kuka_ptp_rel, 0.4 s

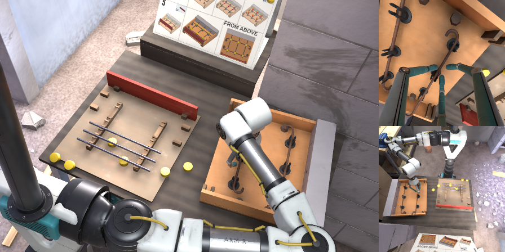R joints 95 79 -89 130 84 -85 -44, 493 -365 83, 13 1 -99, -8 100 0, 25, tips 0 -19 200, 16 9 200, -17 9 199. Torso joints 280. Base. Camera -236 -400 1243, 55 16 -82, 37 -93 6

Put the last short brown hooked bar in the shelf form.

PTP_REL {A1 -2.30, A2 -0.47, A3 -1.07, A4 -0.73, A5 -1.94, A6 1.95, A7 0.51}
GRIP(24.9)
